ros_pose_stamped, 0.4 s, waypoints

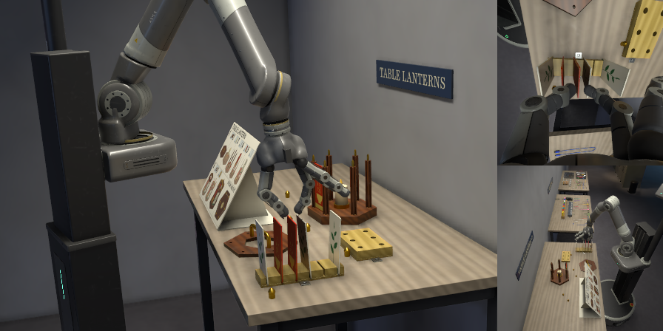R 286 -417 179, 12 -3 -99, 95 -30 13, 13, tips 0 -19 176, 30 122 159, 0 17 178, -30 125 157. Base. Camera -483 -1592 614, 48 85 -23, 86 -50 -6
pose: {position: {x: 0.2859, y: -0.4168, z: 0.1788}, orientation: {x: 0.804, y: 0.591, z: 0.039, w: 0.050}}
gripper: {position: 0.0128}
thumb: {thumb_x: 0.0000, thumb_y: -0.0191, thumb_z: 0.1757}
index: {index_x: 0.0303, index_y: 0.1224, index_z: 0.1591}
middle: {middle_x: 0.0000, middle_y: 0.0170, middle_z: 0.1781}
ring: {ring_x: -0.0303, ring_y: 0.1246, ring_z: 0.1569}
base: {forward: 0.0000, left: 0.0000, turn_left: 0.000}

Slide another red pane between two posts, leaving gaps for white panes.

pose: {position: {x: 0.2865, y: -0.4166, z: 0.1493}, orientation: {x: 0.807, y: 0.587, z: 0.037, w: 0.051}}
gripper: {position: 0.0135}
thumb: {thumb_x: 0.0000, thumb_y: -0.0192, thumb_z: 0.1757}
index: {index_x: 0.0303, index_y: 0.1256, index_z: 0.1561}
middle: {middle_x: 0.0000, middle_y: 0.0174, middle_z: 0.1780}
ring: {ring_x: -0.0303, ring_y: 0.1242, ring_z: 0.1573}
base: {forward: 0.0000, left: 0.0000, turn_left: -0.001}
